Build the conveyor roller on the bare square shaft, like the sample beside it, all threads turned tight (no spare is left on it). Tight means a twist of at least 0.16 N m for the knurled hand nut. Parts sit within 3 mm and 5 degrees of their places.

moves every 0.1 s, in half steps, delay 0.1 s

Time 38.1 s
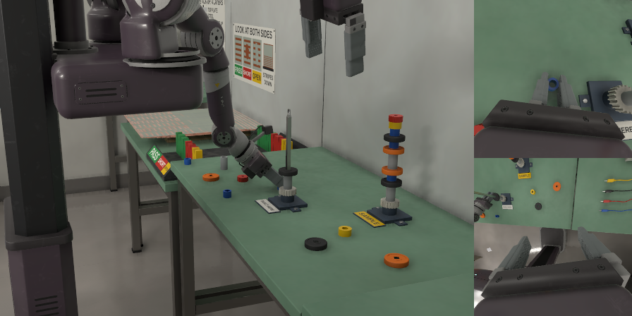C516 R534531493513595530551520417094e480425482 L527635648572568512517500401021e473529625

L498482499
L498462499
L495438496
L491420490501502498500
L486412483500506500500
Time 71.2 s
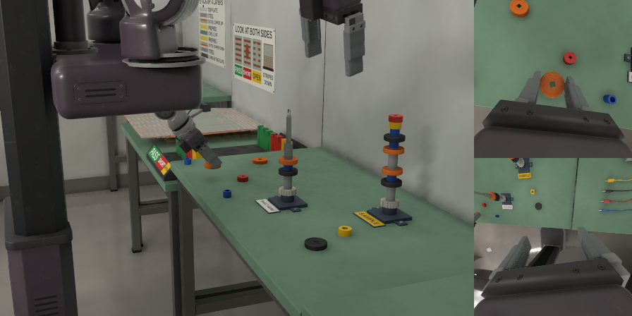C516 R534531494513595530551519416094e480425482 L479621668558578522535501406048e442507634

L553430433498514499500
L554432430498514499500
L554432432498514499500
L552430431499514497500
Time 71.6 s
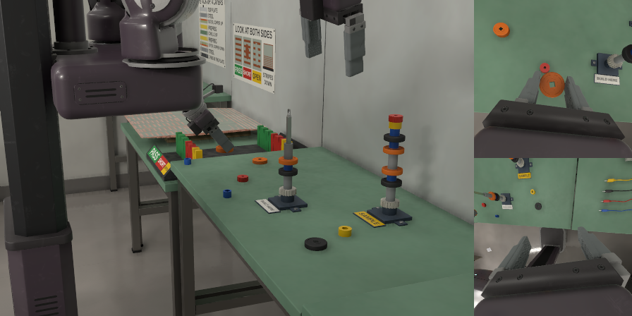C516 R534531494513595530551519416094e480425482 L488608656560578517528501404048e448495628

L552430431499514497500
L552432431498514499500
L552432431498514499500
L554430432499514497500
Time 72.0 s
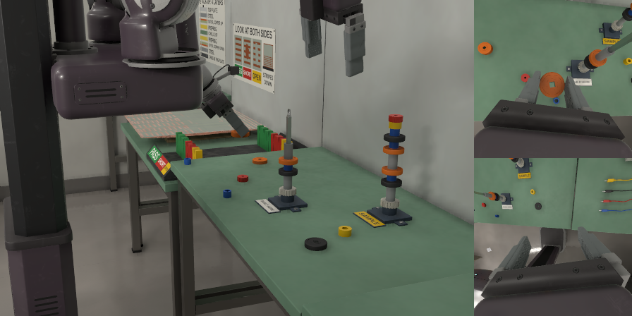C516 R534531493513595530551519416094e480425482 L499593642561578512518500402048e455480619

L551430433499514497500
L551430433498514499500
L548432436498514499500
L543438440498514499500
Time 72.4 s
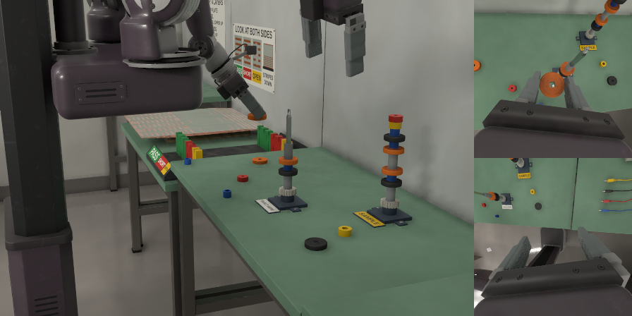C516 R534531493513595530551520416094e480425482 L512576626562578505508500400048e461464604

L534452456498510499500
L523468471500506500500
L511484485
hold
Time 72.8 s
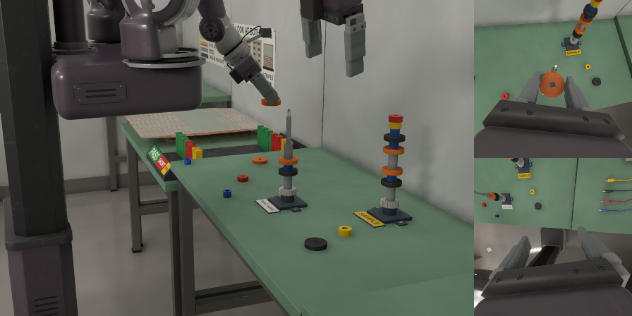C516 R534531493513595530551520417094e480425482 L518568617562579501502501400048e462458599

hold
hold
hold
hold
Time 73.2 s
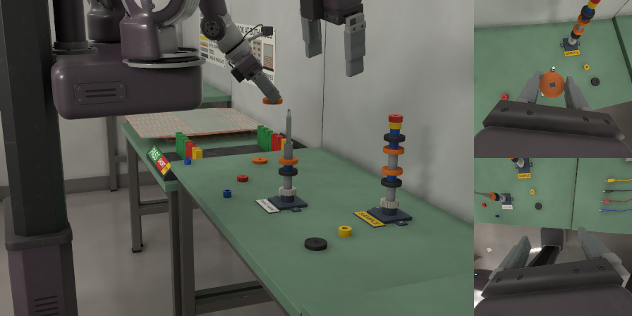C516 R534531493513595530551520417094e480425482 L518567617562578501501500400048e462458599

L497498501
hold
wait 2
L513500499
L530500500
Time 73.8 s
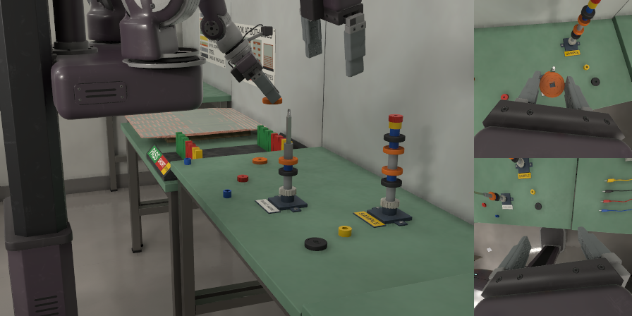C516 R534531493513595530551520417094e480425482 L519568618562578501501500400048e463458599

L539502500
L544502499
L531508498499500497500
L515514500
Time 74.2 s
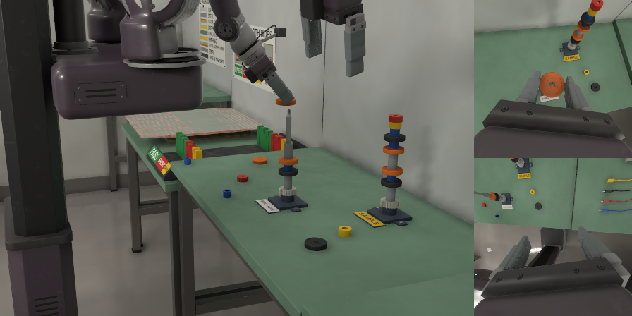C516 R534531493513595530551520417094e480425482 L528569618562578501501500400048e468461599

L502520501
L498522499
L498526499
L498528499
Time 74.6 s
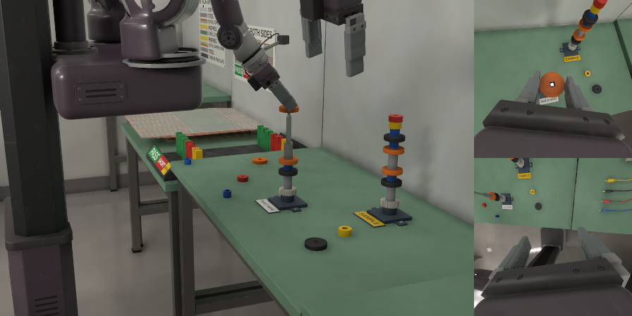C516 R534531493513595530551520417094e480425482 L529574618563578501501500400048e470466600

L498530499
L499532502
L497546501
L498554499
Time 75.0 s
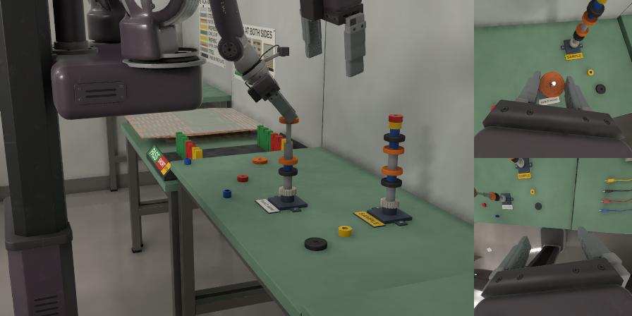C516 R534531493513595530551520417094e480425482 L529581618563578500501500400048e471471601

L498552499
L497542501
L497528501
L498514499
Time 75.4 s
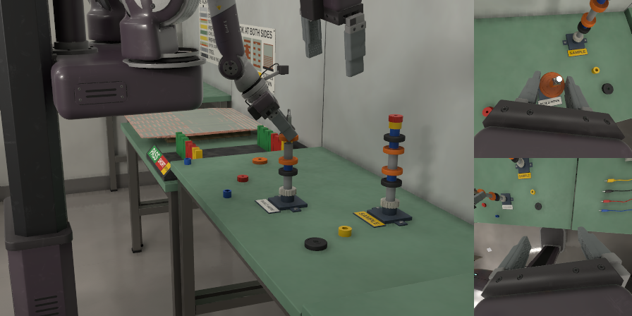C516 R534531493513595530551520417094e480425482 L529593618563578500501500400048e474482604

L500506500
L499502502500500500520
hold
L498498499
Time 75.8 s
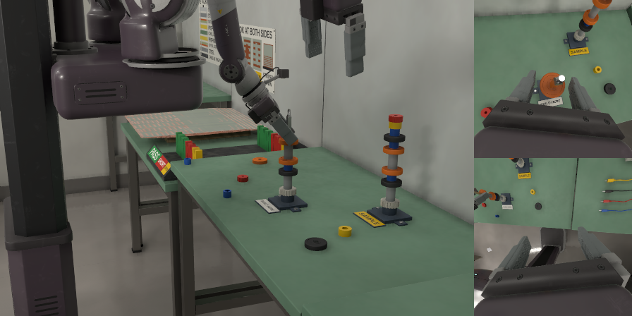C516 R534531493513595530551520417094e480425482 L529594618563578501501500400068e474483604

hold
hold
hold
Re500502500 L483492499e497490503
L464486498e483482504
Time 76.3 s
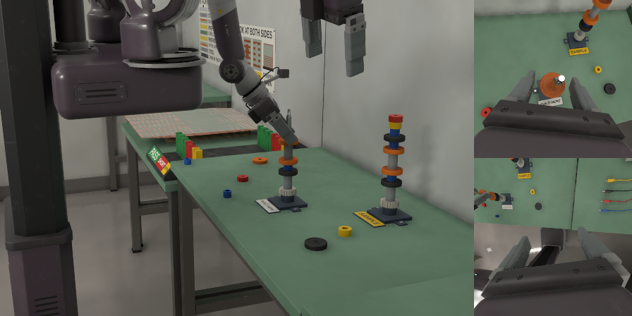C516 R534531493512595530551520417094e480425482 L528593618562578501501500400068e474482604

Re502500501 L444480498e472474505
L428482499500500500488
L423508506500498500500
L426538514500498500488
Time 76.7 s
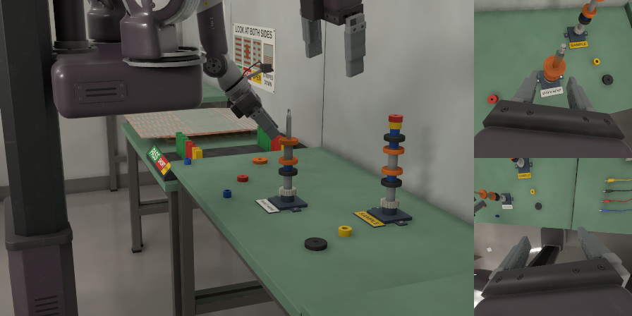C516 R534531493512595530551520417094e480425482 L514591618563578501502500400056e466478607

L438564521501496503500
L451578527501494503496
L449580532
L446574535500494500500
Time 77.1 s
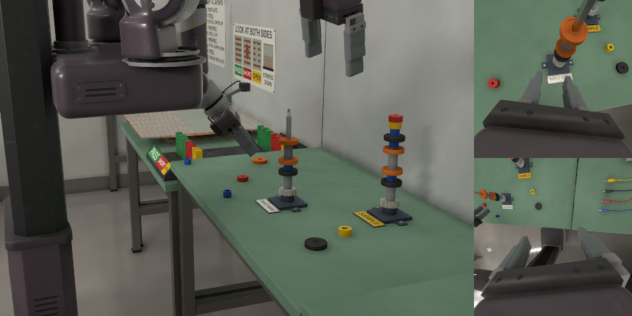C516 R534531493513595530551520417094e480425482 L502607624562578503504500400041e460493615

L443568536501492503500
L447558532501494503500
L460542526502494501500
L473528517
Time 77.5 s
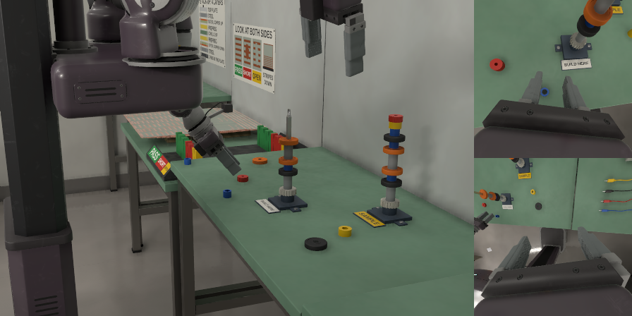C516 R534530494513595530551520417094e480425482 L491620630562578505509499400041e452505622

L485512509
hold
hold
hold
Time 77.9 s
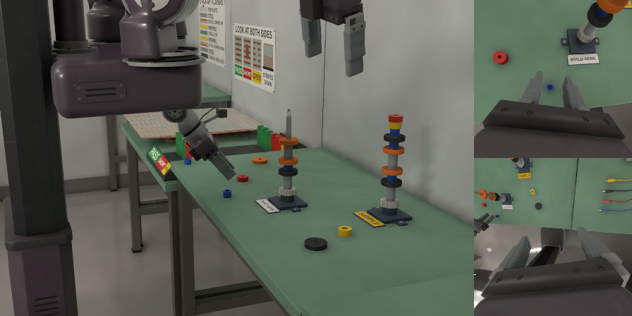C516 R534531493513595530551520417094e480425482 L490621632562578506510500400041e451507622

hold
L498516499
L496534500
L496548500
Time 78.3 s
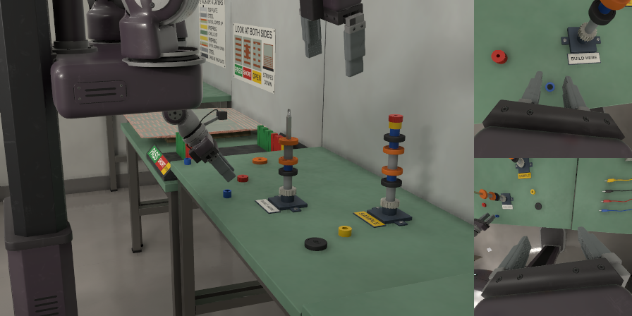C516 R534531493513595530551520417094e480425482 L490624632562579506510500400041e451508622

L496552500
L498542499
L498526499
L499512497
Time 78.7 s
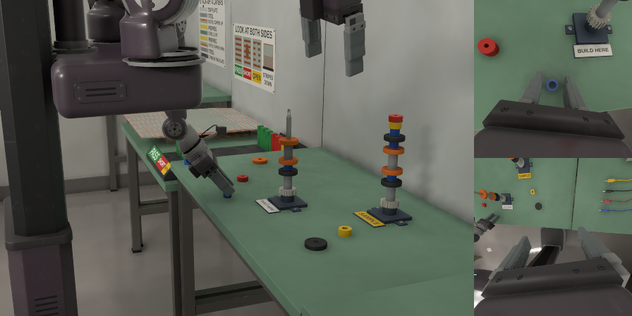C516 R534530494513595530551520417094e480425482 L489634632562578506510500400041e451519623

hold
hold
L498498499500500500460
L498498499500500500460
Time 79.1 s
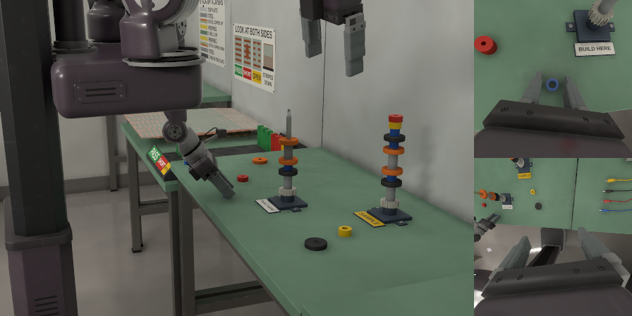C516 R534531493513595530551520417094e480425482 L489635632562578506510500400024e450520622

L500498500500500500476
hold
hold
hold
L498480499
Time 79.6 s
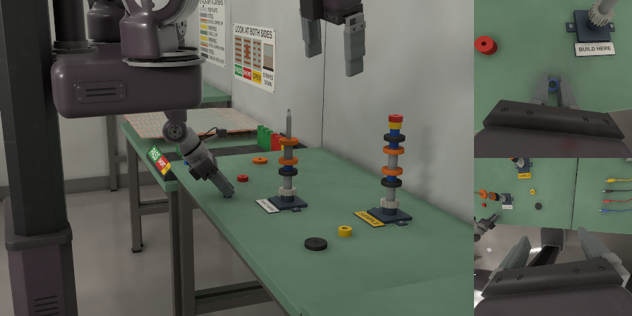C516 R534531493513595530551520417094e480425482 L489635632562579506510500400022e451520622

L501458498
L507430494
L517410490
L531400485500502500500
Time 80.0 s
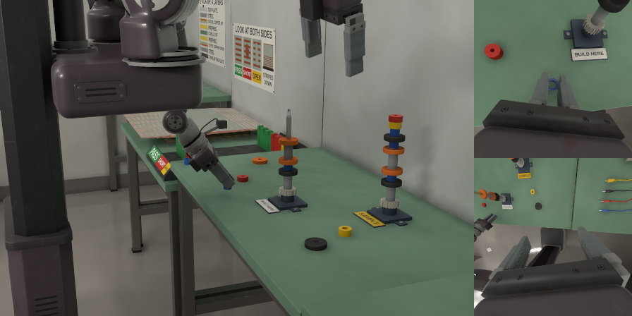C516 R534531494513595530551520416094e480425482 L490626632561579506510500401022e451512622

L542400479498504499500
L545400476498504499500
L544400478498504499500
L547400477499504497500
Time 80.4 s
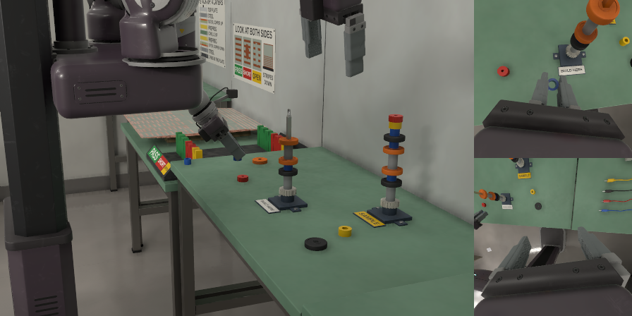C516 R534531493513595530551520416094e480425482 L499602628561579506509501400022e458485614

L549402478499504497500
L552404477498504499500
L555408474498506499500
L558416471
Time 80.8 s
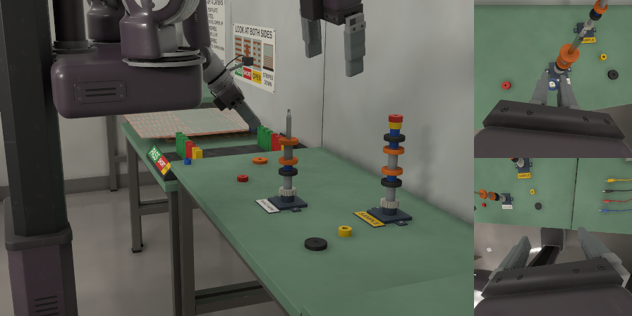C516 R534531493513595530551520416094e480425482 L509582623561579504506500400022e461467605

L559426473498504499500
L552446477498504499500
L536470483
L519486491
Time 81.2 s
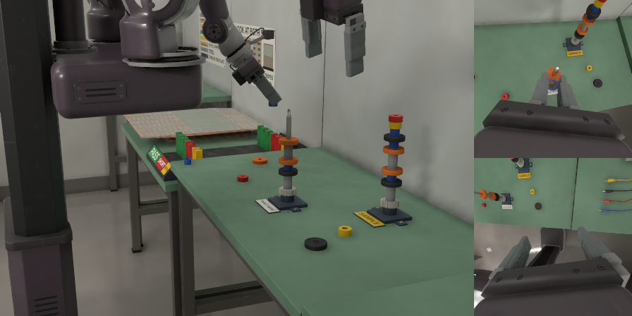C516 R534531493513595530551520417094e480425482 L521568618561579502504500400022e464459599

hold
L498498499501502498500
hold
L498498499500500500500
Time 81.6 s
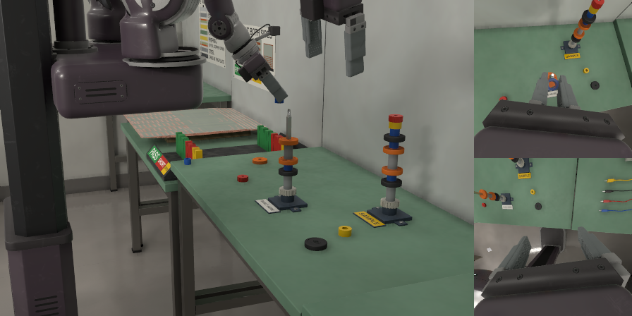C516 R534531493513595530551520417094e480425482 L523567617562579502503500400022e464459598

hold
hold
L515500500
L530502500
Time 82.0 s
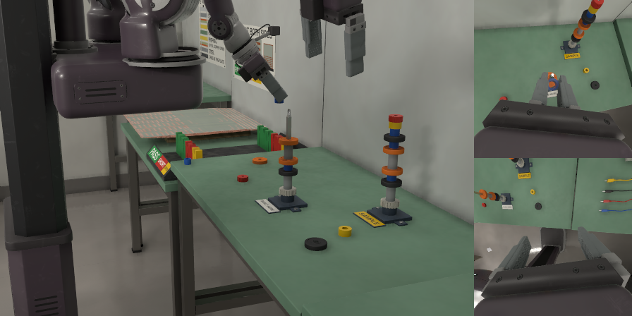C516 R534531493513595530551520417094e480425482 L523567617562579502503500400022e464458598

L529510499
L520516500
L509518500
L500522500
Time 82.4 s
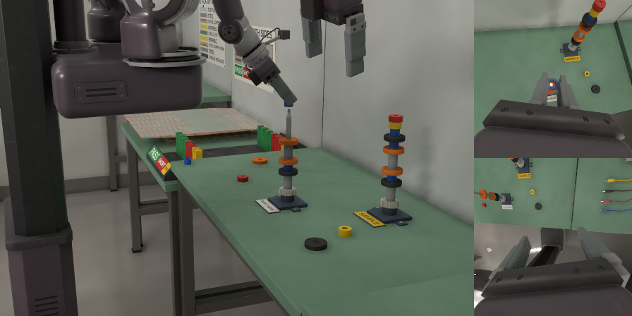C516 R534531493513595530551520417094e480425482 L529571618562579502503500400022e469462599

L498530499
L497540501
L497548501
L500552500
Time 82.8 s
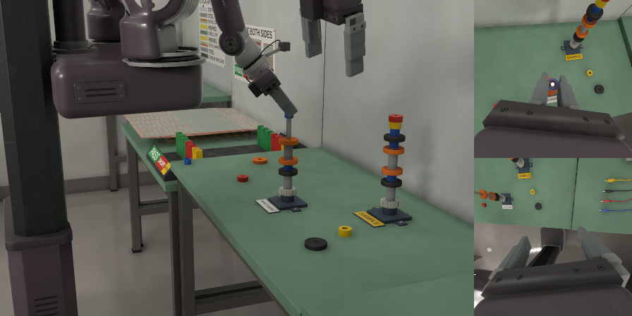C516 R534531493513595530551520417094e480425482 L529580618562579502503500400022e471470601

L498550499
L498542499
L498528499
L498516499
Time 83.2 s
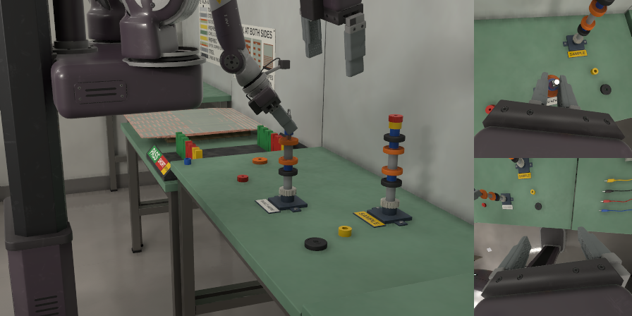C516 R534531493513595530551520417094e480425482 L529589618562579502503500400022e473478602

L498508499
L498502499500500500519
hold
hold
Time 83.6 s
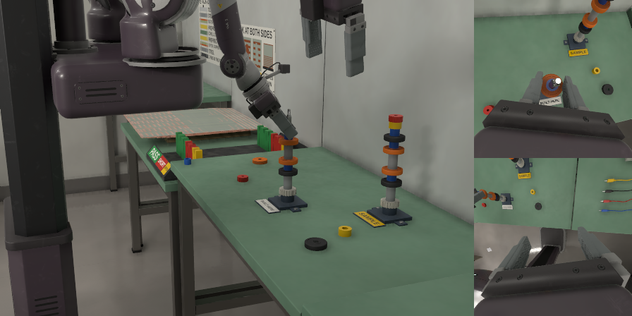C516 R534531493513595530551520417094e480425482 L529591618562579502503500400041e474480603

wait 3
L483492499
L463484499
L441478496
L429480489500502500504
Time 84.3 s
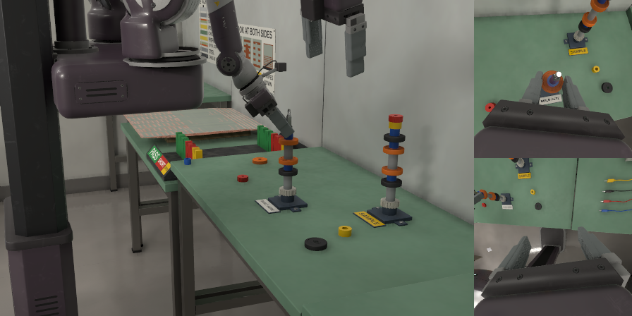C516 R535531493512595530551520417094e480425482 L524588618562579502503500400041e469476603

L449498461500510500500
L483522429500518500504e509512484
L511536413500522500500e534528478
L527544412500524500504e549538473
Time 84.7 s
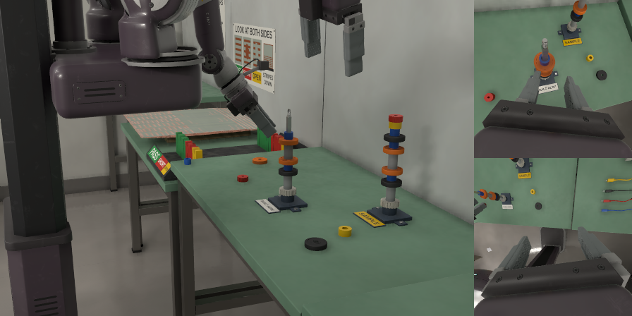C516 R534530493513595530551520416094e480425482 L515589609562578498496500400048e467476601

Re503498499 L534546412500524500500
L534544410498522499504
L534544410498522499500
L533546410500524500504
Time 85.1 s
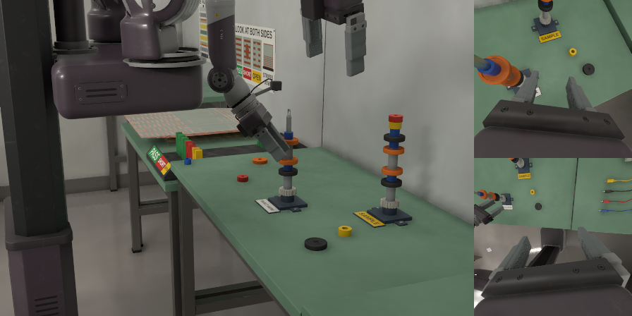C516 R535531493513595530551520416094e481425482 L523600588560579486477500403056e480487591

L532544411500524500500
L533544410498524499503
L534544412499524497500
L534544412499524497504
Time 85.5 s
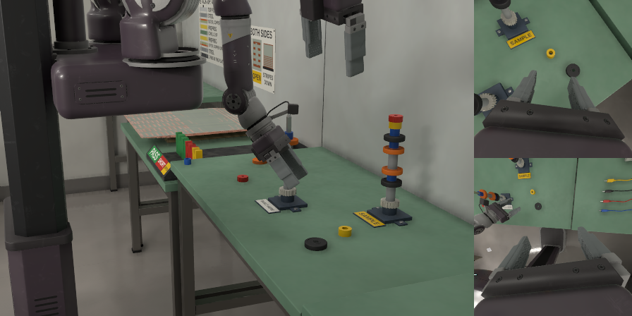C516 R534531493513595530551520416094e480425482 L531610569557579476460500408063e486498580

L530542415498522499500
L527538422498520499500
L520528443498516499500
L511516464500510500500
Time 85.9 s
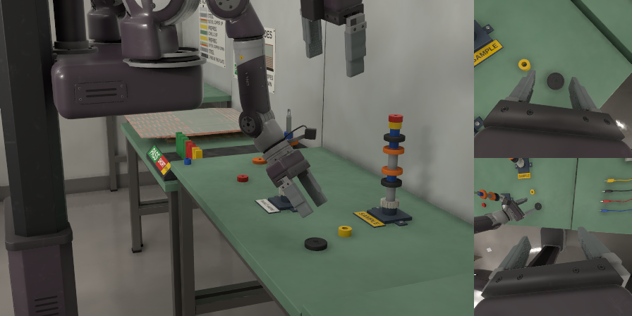C516 R535531493513595530551520416094e480425482 L538620551553578467446500416067e491507571

L505506483
L501500494
hold
hold
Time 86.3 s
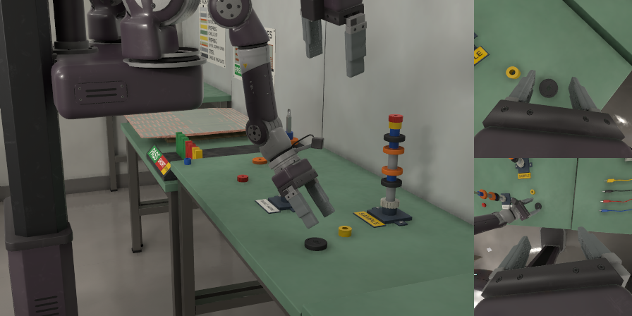C516 R534531493513595530551520417094e480425482 L539621548551579465444500417067e491509569

hold
hold
L496516505
L494534508
L495548507
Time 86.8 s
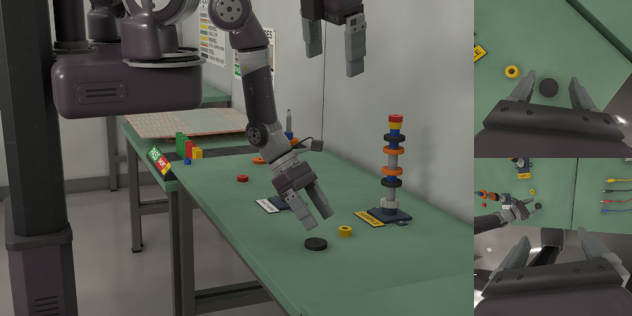C516 R534531493513595530551520417094e480425482 L539625549551579465444500417067e491512570

L496554505
L497542503
L497526501
L497510501
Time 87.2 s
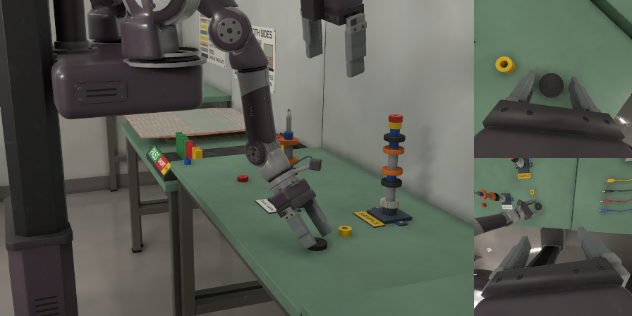C516 R535531493513595530551520417094e480425482 L538635549551578465444500417067e491522570

L497502501
hold
L497500501500500500460
L497500501500500500460
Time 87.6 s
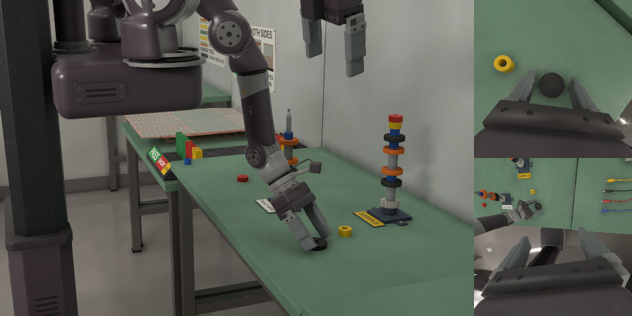C516 R534531493512595530551520417094e480425482 L538635549551578465444500417052e491523570

L498498499500500500460
L498498499500500500490
L500498500498500499490
L499498502498500499490
L497498501
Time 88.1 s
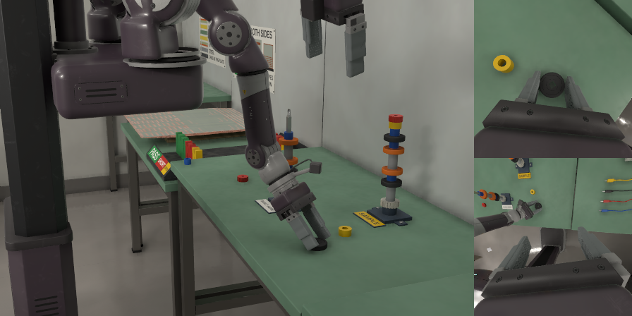C516 R534531493512595530551520417094e480425482 L538635549551578465444500417049e491523570

hold
hold
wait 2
L497480501
L497460503
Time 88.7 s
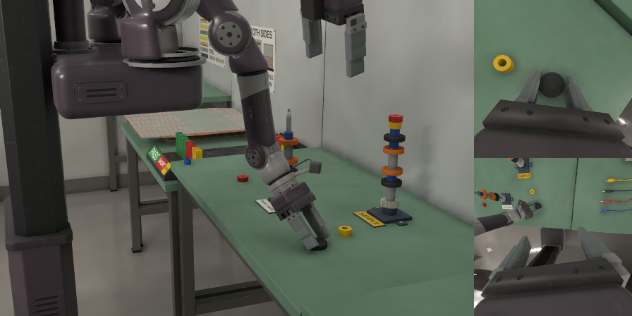C516 R535531493512595530551520417094e480425482 L538634549552578465444500417049e491521570

L491436511
L483420525
L471416542500500500500
L463422556500498500500
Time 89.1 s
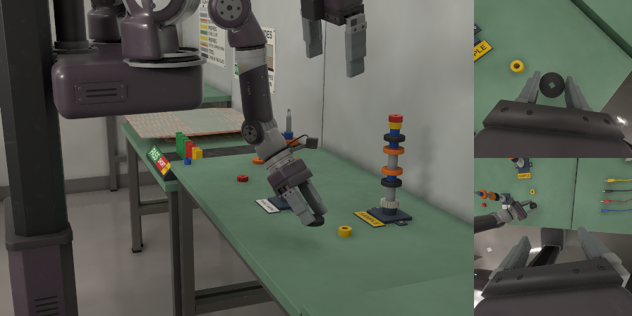C516 R534531493512595530551520417094e480425482 L536620553552578465444500417049e490509573

L458424562
L457426564500498500500
L457426564
L457426564500498500500
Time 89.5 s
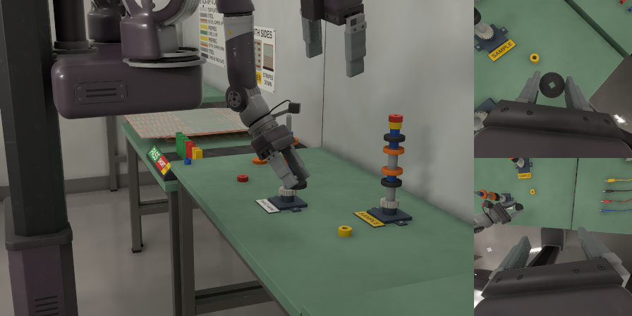C516 R534531493512595530551520417094e481425482 L526602568553578466446500416049e483488585

L457426564
L459428565500498500500
L460428568499496502500
L464428569
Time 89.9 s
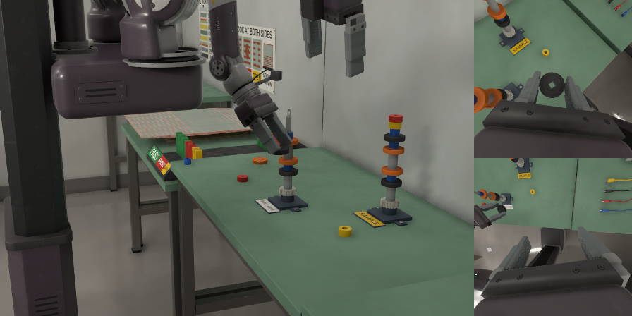C516 R534531493512595530551520417094e481425482 L518586583554578467448500415049e474472595

L471432577502498501500
L479438584502496501500
L492448588499494502500
L505454594499494502500
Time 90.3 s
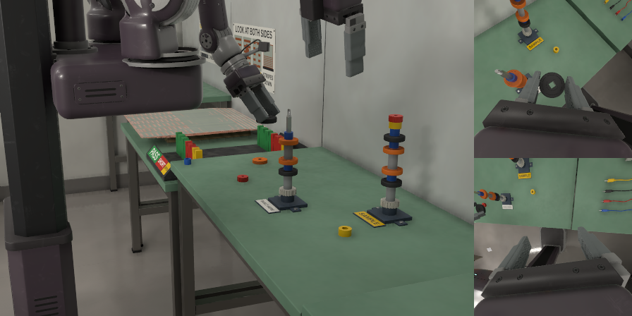C516 R534531493513595530551520417094e481425482 L513572600554578469450500413049e467461604

L518468595500494500500
L525482587502494501500
L525490568502494501500
L520494544
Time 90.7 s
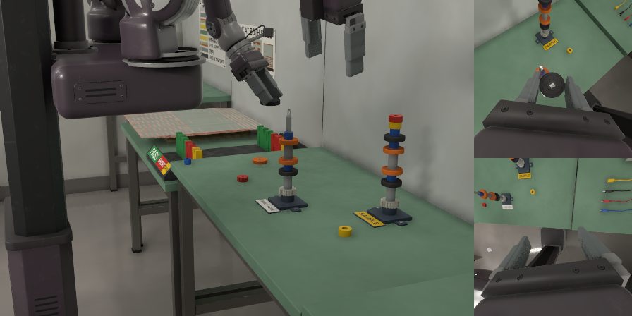C516 R534531494513595530551520417094e480425482 L518568618555578471454500411049e467459612

L510496522
L501498507501498498500
hold
L497498497
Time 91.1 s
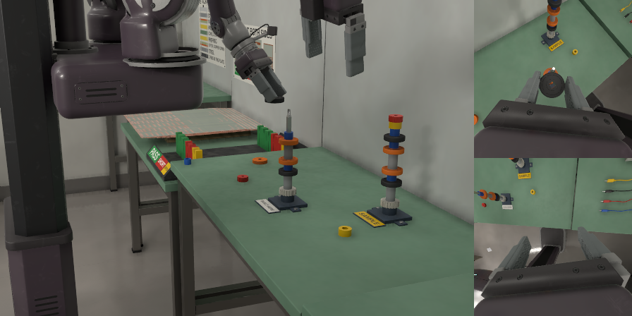C516 R534531493513595530551520417094e480425482 L520568621556578472455500411049e467460614

L500498496
L512500492500498500500
L525500487500496500500
L534500482500496500500
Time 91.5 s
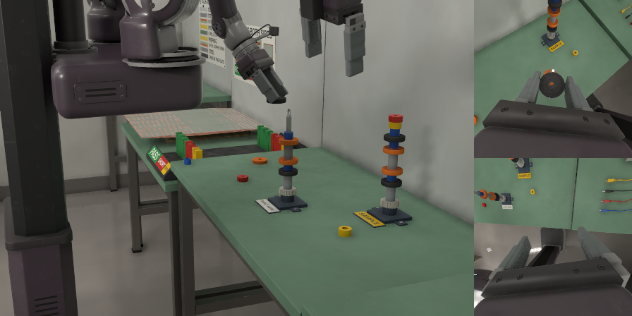C516 R534531493513595530551520416094e480425482 L522568620556578472456500410049e468460613

L537502479500496500500
L528508486500496500500
L511514494
L501520498
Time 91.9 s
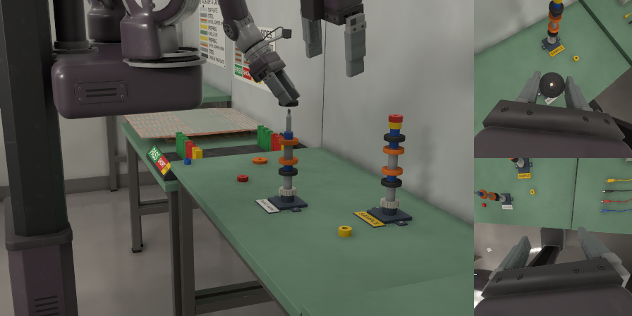C516 R534531493513595530551520417094e480425482 L529570617556578474458500409049e473463610

L500522500
L498526499
L498528499
L498530499
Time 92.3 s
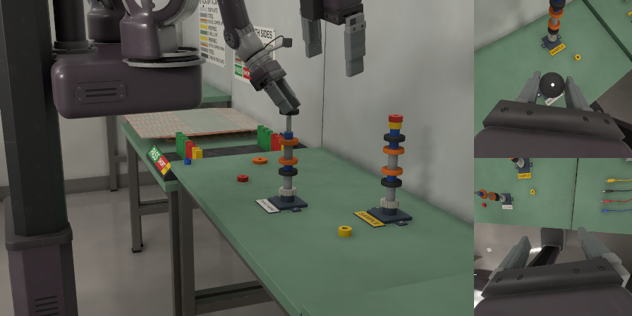C516 R534531493513595530551520417094e480425482 L529576617556578474458500409049e474468612

L498530499
L498532499
L498532499
L500526500
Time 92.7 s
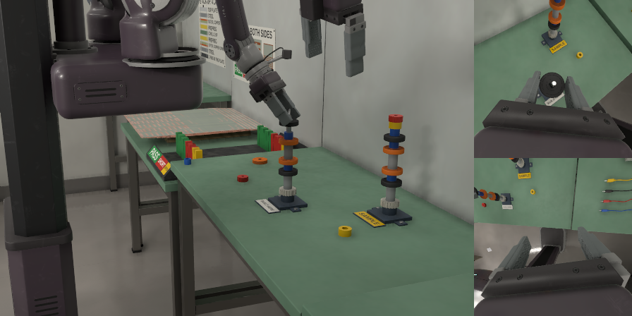C516 R534531493513595530551520417094e480425482 L529584616556578474458500409049e476474613

L500516500
L500506500
L500502500501498498519
hold
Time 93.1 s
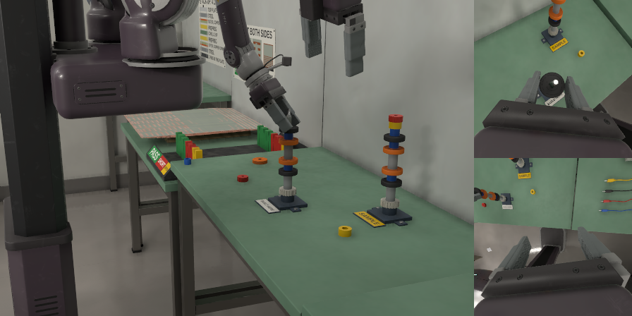C516 R534531493513595530551520417094e480425482 L529586617557578474459500409067e476477614

L498498499500500500500
hold
hold
hold
hold
